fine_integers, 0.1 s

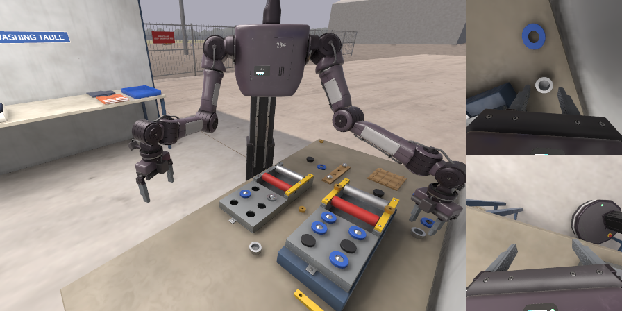R 490 -393 166, 0 0 -100, -93 38 0, 110. L 516 514 53, 0 -1 -100, 95 32 0, 54. Base. Camera 1076 -111 619, -88 -4 -48, -4 100 0
49023,-39268,16605,-17538,26062,26,11000,51641,51410,5324,18301,25462,-108,5386,0,0,0

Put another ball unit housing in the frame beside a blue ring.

49018,-39268,16605,-17537,26060,38,11000,51671,51364,4580,18289,25472,-15,5439,-7,6,1
